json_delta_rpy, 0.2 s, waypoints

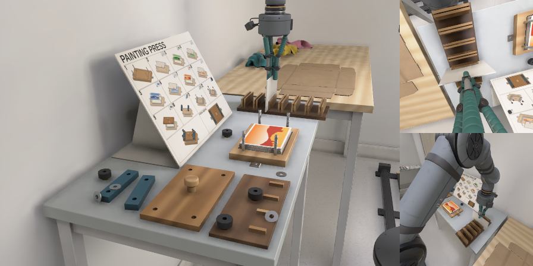R 621 72 115, 0 0 -100, -48 88 0, 7. Base. Camera 372 1311 416, 35 -86 -37, -93 -37 -2

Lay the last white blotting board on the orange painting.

{"arm": {"position": {"x": 5.8, "y": -0.1, "z": 1.0}, "grip": 0.00}, "base": {"forward": 0.0, "left": -0.1, "turn_left": 0.0}}
